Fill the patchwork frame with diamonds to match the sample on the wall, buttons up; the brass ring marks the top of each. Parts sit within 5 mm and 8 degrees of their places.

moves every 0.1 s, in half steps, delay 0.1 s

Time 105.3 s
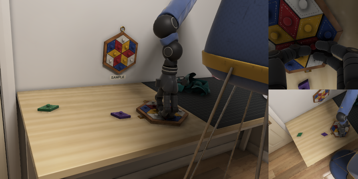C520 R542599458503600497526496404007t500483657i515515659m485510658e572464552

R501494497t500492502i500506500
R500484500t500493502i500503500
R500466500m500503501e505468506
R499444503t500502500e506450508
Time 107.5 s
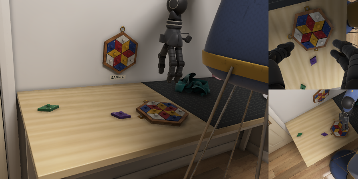C520 R541557469503600497526496404099t500438676i515560678m485560678e585426556

done
